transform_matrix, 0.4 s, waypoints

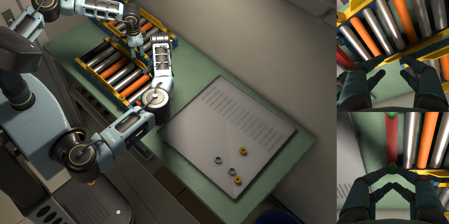R 567 -19 129, 1 0 -100, -2 100 0, 14, tips 19 -16 130, 19 14 131, -19 5 128, -19 -7 128. L 565 139 155, 0 0 -100, 45 89 0, 34, tips 19 25 131, 19 -25 131, -19 -24 131, -19 25 131. Base. Camera -17 -666 1264, 37 38 -85, 72 -69 0
right matrix: -1.000 -0.022 0.013 0.567 -0.022 1.000 0.003 -0.019 -0.013 0.003 -1.000 0.129; gripper: 0.014; thumb: 0.019 -0.016 0.130; index: 0.019 0.014 0.131; middle: -0.019 0.005 0.128; ring: -0.019 -0.007 0.128
left matrix: -0.893 0.450 -0.001 0.565 0.450 0.893 -0.003 0.139 0.000 -0.003 -1.000 0.155; gripper: 0.034; thumb: 0.019 0.025 0.131; index: 0.019 -0.025 0.131; middle: -0.019 -0.024 0.131; ring: -0.019 0.025 0.131
base: 0.000 0.000 0.000

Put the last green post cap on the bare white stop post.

right matrix: -1.000 -0.023 0.014 0.565 -0.022 1.000 0.009 -0.018 -0.014 0.008 -1.000 0.113; gripper: 0.000; thumb: 0.019 -0.006 0.127; index: 0.019 -0.003 0.124; middle: -0.019 0.000 0.125; ring: -0.019 0.000 0.125
left matrix: -0.893 0.450 -0.001 0.565 0.450 0.893 -0.004 0.139 -0.001 -0.004 -1.000 0.155; middle: -0.019 -0.025 0.131
